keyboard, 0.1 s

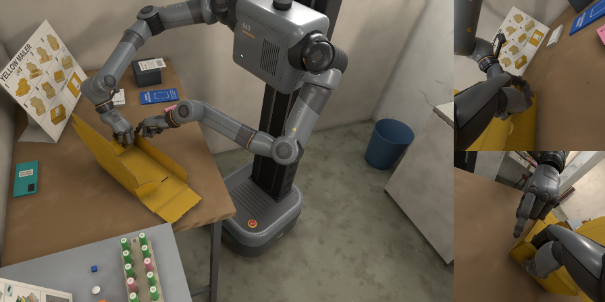R -338 903 893, -7 100 -6, 81 2 -58, 8, tips 18 35 123, 25 61 124, 6 59 123, -14 43 56. L -239 892 898, -31 94 -17, 91 23 -35, 0, tips 35 -77 94, 30 -110 120, 6 -40 64, -13 -38 59. Base. Camera 1743, 4 72 69, 100 -5 0

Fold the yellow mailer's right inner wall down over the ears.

R> x8 index 0 -1 0 middle 0 -1 0 L> a3 s3
